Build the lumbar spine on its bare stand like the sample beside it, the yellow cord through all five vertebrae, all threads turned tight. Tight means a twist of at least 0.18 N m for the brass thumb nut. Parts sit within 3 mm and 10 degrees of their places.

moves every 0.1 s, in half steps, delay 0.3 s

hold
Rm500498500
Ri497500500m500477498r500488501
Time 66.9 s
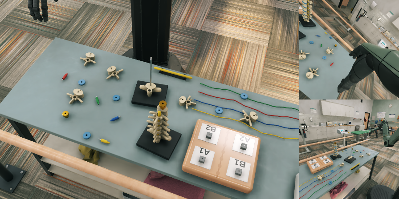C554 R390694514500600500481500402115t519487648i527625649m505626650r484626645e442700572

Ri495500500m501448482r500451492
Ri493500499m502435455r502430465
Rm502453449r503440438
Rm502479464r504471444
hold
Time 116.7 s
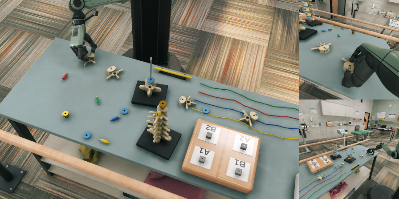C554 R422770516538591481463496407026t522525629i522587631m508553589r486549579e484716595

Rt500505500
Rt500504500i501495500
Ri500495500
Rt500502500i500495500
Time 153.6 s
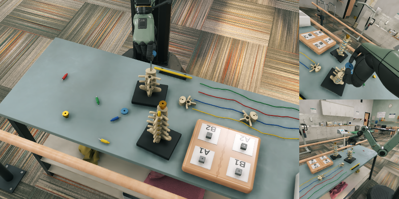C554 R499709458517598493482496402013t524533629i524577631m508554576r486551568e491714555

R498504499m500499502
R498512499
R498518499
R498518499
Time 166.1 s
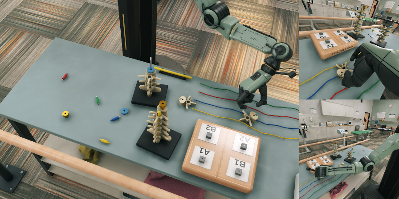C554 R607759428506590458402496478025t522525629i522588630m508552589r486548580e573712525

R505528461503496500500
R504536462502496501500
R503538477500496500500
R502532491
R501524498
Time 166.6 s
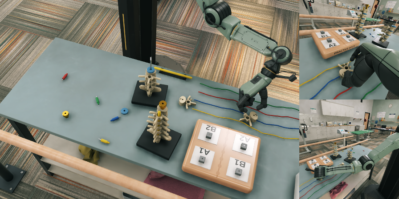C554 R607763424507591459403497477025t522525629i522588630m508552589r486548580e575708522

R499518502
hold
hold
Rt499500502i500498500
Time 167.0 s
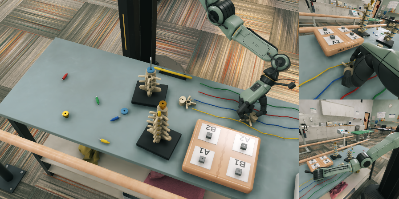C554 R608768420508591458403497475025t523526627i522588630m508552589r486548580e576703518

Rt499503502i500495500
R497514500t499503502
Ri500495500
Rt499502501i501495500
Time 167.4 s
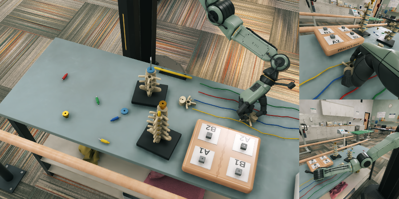C554 R608769420509591458403498475024t523527627i522587630m508552589r486548580e576703519

Rt499502501i501495500
Ri501495500
Rt498503502i500495500
Rt498503502i500495500
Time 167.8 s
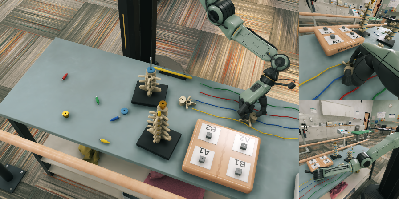C554 R608769420509591458403498475018t524530627i523581630m508552589r486548580e576703518

Rt498503502i500495500
Rt498504501i500495500
Rt498504501i500495500
Rt498504501i501495500
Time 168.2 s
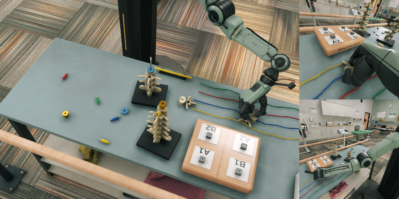C554 R608769420509591458403498475012t524532627i524575630m508552589r486548580e576703518

Rt498503502i500501500
Rt498502502i500501500
Rt498502502
R499512504t498502502
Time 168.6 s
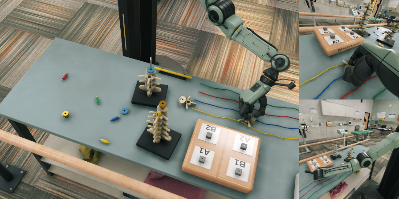C554 R608769420508591458403497475004t524538627i524570631m508552589r486548580e576703518

Rt498502502
R496512502t498502501
Rt497502501
Rt498501502
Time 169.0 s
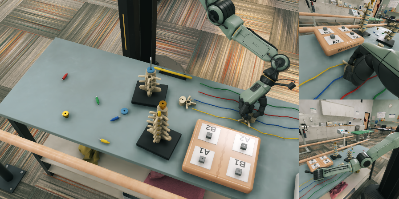C554 R608769420508591458403497475001t525542627i524571631m508552589r486548580e576703518

Rt498501502
hold
Rt498501502
hold
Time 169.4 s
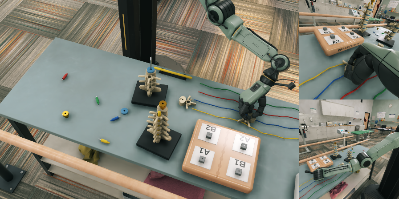C554 R608769420508591458403497475000t524547627i524572631m508552589r486548580e576703518

Rt498501502
Rt498501502
hold
Rt498501502
Rt498497501i500496498
Rt499500499i501493496m500500497r500500497
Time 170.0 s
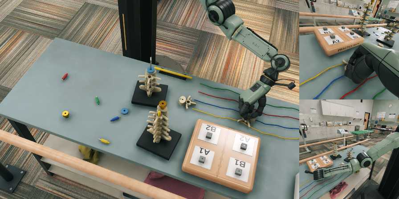C554 R608769420508591458403497475000t524550627i524572632m508552589r486548580e576703518

Rt500504497i502489494m500500496r500500496
Rt500506497i502489494
Rt500505499m500500496r500500496
Rm500500496
R500508503m500500496r500500497
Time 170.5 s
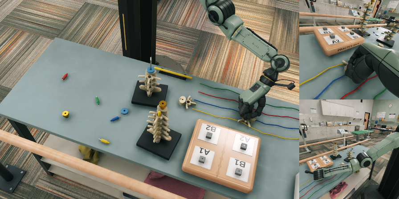C554 R608769420508591458403497475000t524552625i524569630m508552587r486548577e576703518

Rm500500496r500501497
Rm500500496r500501497
R499500502r500501497e500492500
R499486502m500501497r500501497e500478500
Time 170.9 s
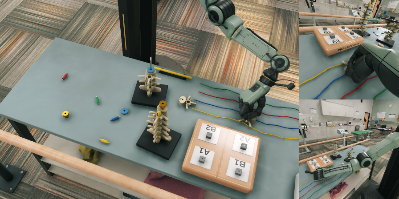C554 R608769420508591458403497475000t524553625i525567629m508552582r487548573e576703518

R500466500t500505498i502492496e500464500
R502450501m500501498r500501498e499462502
R500448503t499498503i500499502m500499513r500498511e498464503
R499454502t498498503i499497502e499464502
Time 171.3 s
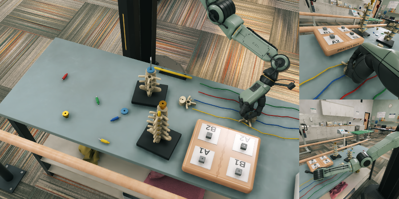C554 R608768420508591459403497475000t524553625i525567629m508553578r486550570e576701518

R500460500e500460500
R500462500t499501500i500497498m500501502e500458500
R500460500t500505498i501494496m500500496r500500497e500458500
R500516500t500502499i501497497e504486495
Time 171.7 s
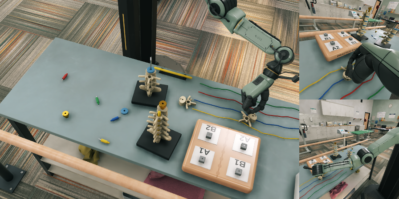C554 R608757421508591459403497475000t523551628i525567631m508552587r487548577e576693519

Rm500500496r500500496e500532500
Rm500500496r500501497
Rt500501500i500498499
Rm500500498r500501498
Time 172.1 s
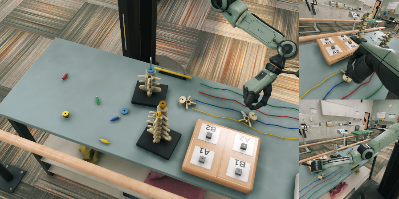C554 R608753421508591459403497475000t522551628i525566631m508552586r486548577e576685518

R491496508t500498500i500500499
R482490516t500488502i499509500m500500503r500500502
R474488523t499477501i498517499r500499505
R466484530t500477502i498517500r500499506
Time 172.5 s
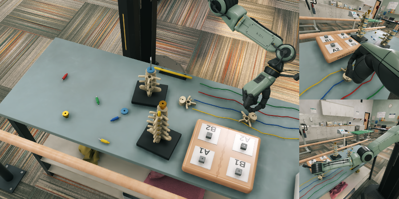C554 R608755420508591459403497475000t522551628i525566631m508552582r486549574e576690519

R461480536t500486499i498515500m500500505
R456478539t500493499i499508500
R454476542i500503500
R455476541
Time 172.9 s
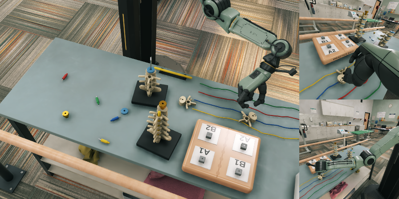C554 R603752425508591459403497475016t522531629i523581630m508552585r486548578e570701525

R460480535
R471486523
R487494510
hold
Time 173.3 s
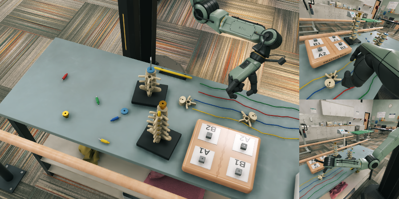C554 R593747434508591459403497475026t522525628i522588631m508552589r486548580e561712534

hold
hold
R516492492t500501500
R536486483500498500500
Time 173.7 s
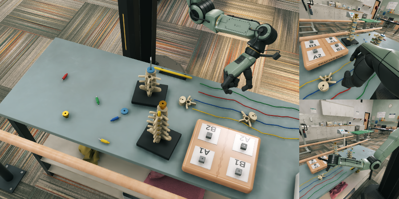C554 R589745437508591459403497475026t522524628i522588631m508552589r486548580e559715536

R556496471500496500500
R567512466500494500500
R565512472
R554506484498496499500
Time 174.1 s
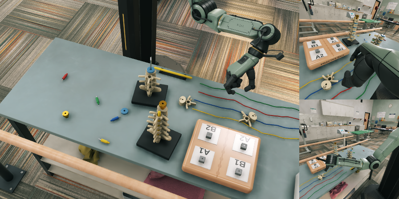C554 R593743436508591459403497474026t522525628i522588631m508552589r486548580e562712534

R529500492498498499500
R510500497
hold
R500500500
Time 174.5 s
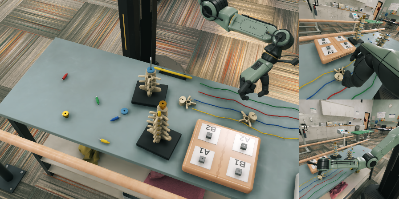C554 R606746430509591459404496472025t522525628i522588631m508552589r486548580e571703528

hold
hold
R500504500e500506500
R500518500e500520500
R500534500e500536500
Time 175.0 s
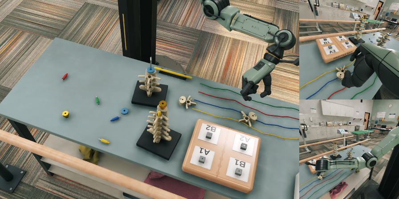C554 R608745429509591459404497471025t522525628i522588631m508552589r486548580e571702528

R500546500e500544500
R500548500e500544500
R500542500e500542500
R500530500e500538500
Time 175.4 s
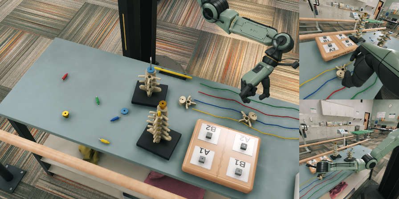C554 R608751429509591459404497471025t522525628i522588631m508552589r486548580e571706528

R500514500
hold
hold
hold
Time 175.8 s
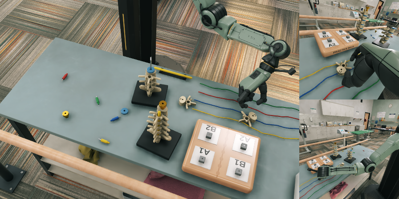C554 R608759429509591459404497471025t522525628i522588631m508552589r486548580e571715528

hold
R505514481
R511528463
R511536463500498500500
R507538475
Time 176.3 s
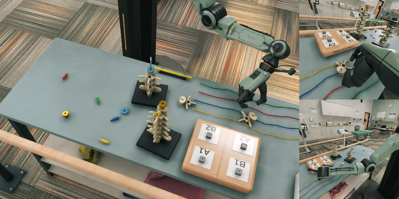C554 R608759429509591459404497471025t522525628i522588631m508552589r486548580e571716528

R504532488
R501524498
R499514502
hold
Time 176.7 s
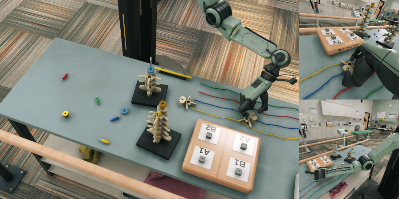C554 R610767422509591459404496471025t522525628i522588631m508552589r486548580e575708522

hold
R500500500
hold
Rt501501500i500498500
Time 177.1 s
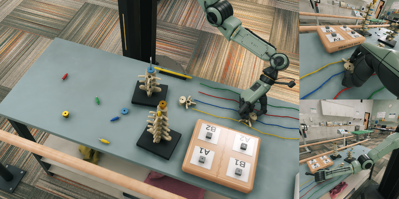C554 R610770422509591459405496471025t522525628i522588631m508552589r486548580e575707521

Rt500505500i500495500
Rt500505500i500495500
Ri501495500
Rt500502500i501495500
Ri500495500
Rt500502500i500495500
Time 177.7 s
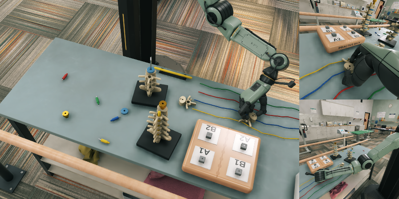C554 R610770422509591459405496471020t522529629i523584631m508552589r486548580e575707521

Rt500503500i500495500
Rt500499500i500499500
Rt501503499i501496498m500500499r500500499
Rt501507497i501492496m500500496r500500496
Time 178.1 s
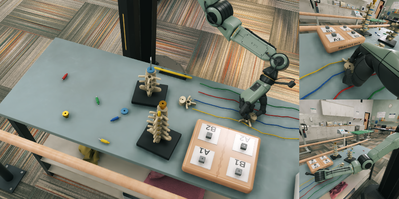C554 R610770422509591459405496471015t522531629i523578631m508552589r486548580e575707521

Rt501511496i502490495
Rm500500496r500500496
Rt500511496i502488495m500500496r500500497
Rm500500496r500500497
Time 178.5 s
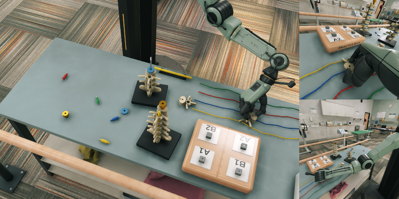C554 R610770422509591459405497471013t523532629i523576631m508552588r486548578e575707521

Rm500500496r500501497
hold
R500500500m500500496r500501497
R500492500e501490498
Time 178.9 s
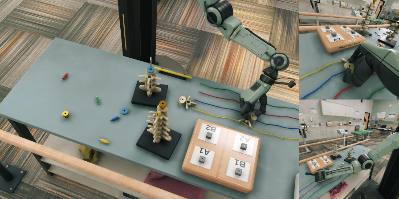C554 R610770422510591459404497471012t523533629i523577631m508552583r487548574e575707521

R500478500m500501497r500501497e501476498
R500462500e501462498
R500450500e500458500
R500444500m500501499r500502499e499460502
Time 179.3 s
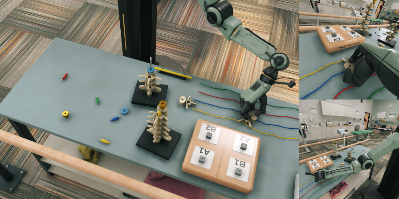C554 R610770422509591459404497471012t522533629i523577631m508552578r486550570e575706521

R499450502e500460500
R500456500e500456500
R500458500e501454498
R500456500e501454498
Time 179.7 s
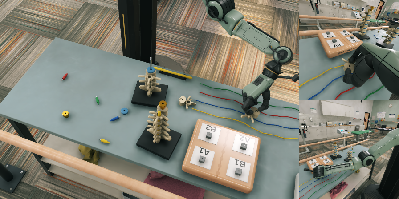C554 R610759422509591459404497471013t522533629i523577631m508554577r486551568e575698521

R500458500e501454498
R500468500e502452497
R500484500e502470497
hold
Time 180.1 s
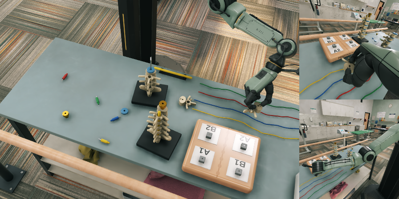C554 R610749422509591459404496471013t522533629i523577631m508554576r486552568e575688521

hold
hold
hold
R479484501500502500500
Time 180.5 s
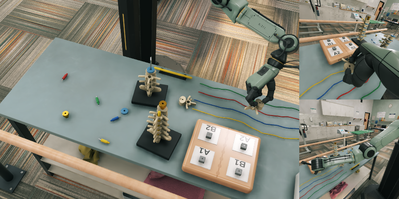C554 R610745422509591459404496471013t522533629i523577631m508554576r486552568e575681521

R456472504
R439468506500502500500
R429468505500502500500
R425468507500500500500
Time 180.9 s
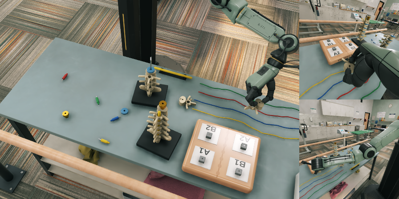C554 R608744422509591459404496471013t522533629i523577631m508554576r486552568e574684522

R429470513500496500500
R429472515500492500500
R427474519499488502500
R424474522499482502500
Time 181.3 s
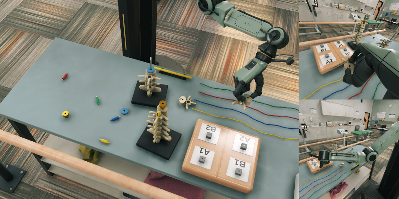C554 R594737424509591459404497472013t522533629i523577631m508554576r486552568e563695527

R422472525499478502500
R416472528502476501500
R414472531502474501500
R410470533500470500500
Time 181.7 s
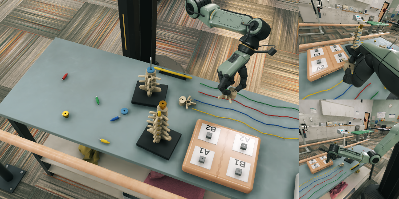C554 R578731428513590460407497462013t522533629i523577631m508554576r486552568e551706535

R409470535500468500500
R410470536499468502500
R410468536499468502500
R410468536500466500500
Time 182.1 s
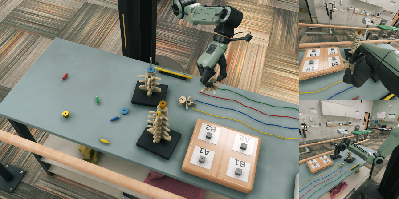C554 R559724434521591464417497444013t522533629i523577631m508554576r486552568e537715545

R410468533500466500500
R412468530500468500500
R414468531500470500500
R416466533500470500500
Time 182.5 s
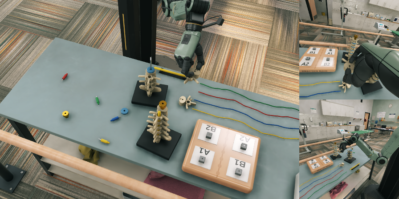C554 R539717443530591470434497425013t522533629i523577631m508554576r486552568e525719553

R417466531500470500500
R416468528502468501500
R416472528502468501500
R426482526500474500500
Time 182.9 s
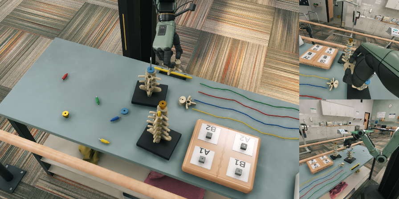C554 R520710450536590478454496411013t522533629i523577631m508554576r486552568e516720554

R443496521500480500500
R469500514502488501500
R490500503
R501500498
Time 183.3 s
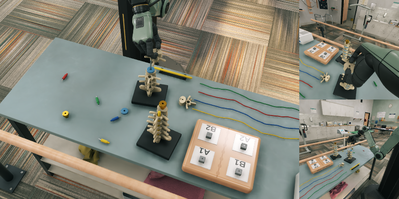C554 R502704456540591486476496403013t522533629i523577631m508554576r486552568e506717550

hold
R500500500
R500508500
R501514498
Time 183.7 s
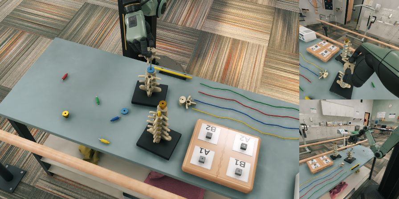C554 R498705458540591489481496402013t522533629i523577631m508554576r486552568e503717549

R502516497
R502516497
R500516500
R500516500
